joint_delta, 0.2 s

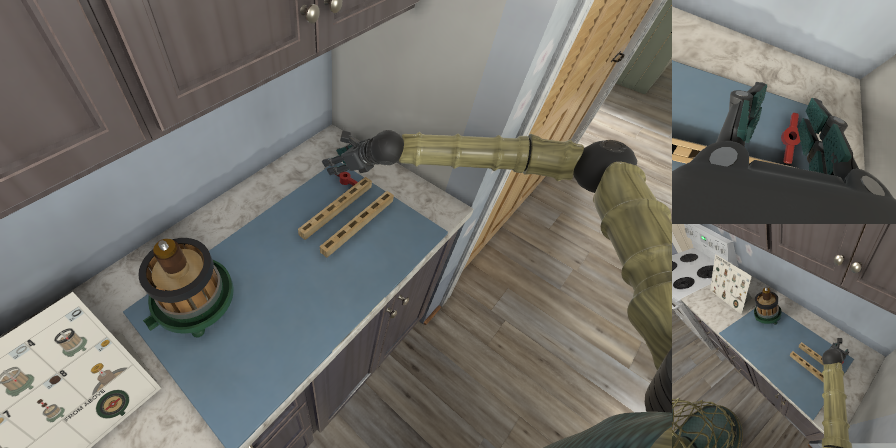R joints 73 63 98 93 48 43 45, 930 -467 130, 76 0 -65, 1 -100 2, 54. Torso joints 768. Base. Camera 336 187 923, 42 -46 -78, -74 -68 0

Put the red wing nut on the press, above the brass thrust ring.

R489505488468509458482500 B500500500
